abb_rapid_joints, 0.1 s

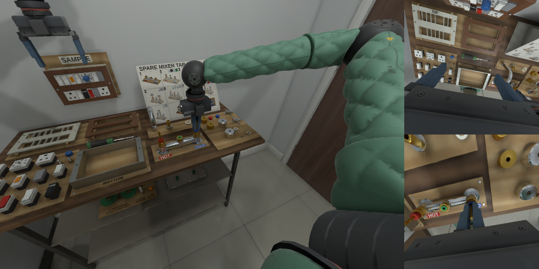R joints 120 52 -116 126 104 -79 67, 615 -210 937, 0 0 -100, 1 -100 0, 7. L joints 122 36 -104 86 -65 98 -132, 827 185 1176, 0 0 -100, 0 -100 0, 110. Torso joints 523. Base. Head -23 38. Camera 142 -35 1294, 72 -31 -62, -39 -92 0
T_ROB_R: MoveAbsJ [120.2,52.5,-115.7,125.8,103.5,-78.9,67.3], vmax, fine, tool0;
T_ROB_R: g_MoveTo 7.0;
T_ROB_L: MoveAbsJ [122.2,36.1,-103.8,85.9,-65.1,97.5,-131.7], vmax, fine, tool0;
T_ROB_L: g_MoveTo 110.0;
Set_torso [522.9];
Set_base [0.0,0.0,0.0];
Set_head [-23.0,38.0];

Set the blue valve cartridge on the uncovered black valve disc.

T_ROB_R: MoveAbsJ [120.3,52.3,-116.6,125.9,103.3,-78.2,67.3], vmax, fine, tool0;
T_ROB_R: g_MoveTo 0.0;
T_ROB_L: MoveAbsJ [122.2,36.0,-103.8,85.8,-65.1,97.5,-131.7], vmax, fine, tool0;
Set_base [0.0,-0.1,0.0];
